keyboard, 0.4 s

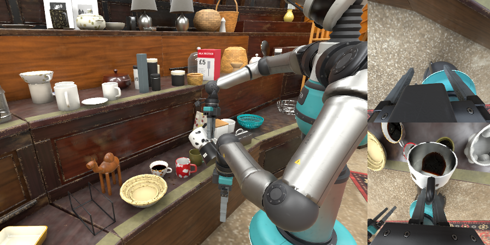R 124 435 969, -4 95 -30, 68 25 69, 14. L 127 521 587, 0 100 0, 25 0 97, 80. Camera 631, 0 35 94, 100 1 0

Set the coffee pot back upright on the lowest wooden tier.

R> a55 r32 w14 i16 e1 j10 x14
